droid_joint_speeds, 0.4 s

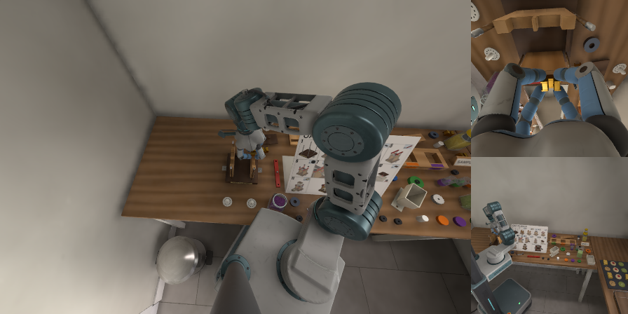R joints -3 -80 22 105 16 62 86, 322 333 147, 11 -19 -98, 95 -28 16, 26, tips 0 -21 157, 23 0 156, 0 23 157, -24 0 157. Torso joints 585. Base. Head 34 62. Camera -6 199 758, 39 26 -88, 56 -83 0

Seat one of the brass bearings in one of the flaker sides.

[0.17, -0.02, -0.06, 0.10, -0.28, -0.19, 0.10, 0.93, 0.000, 0.000, 0.000, 0.000, 0.000, 0.000, 0.000, 0.000, 0.000, 0.000, 0.000, 0.000, 0.000, 0.000, 0.000, 0.000, 0.00, 0.00]
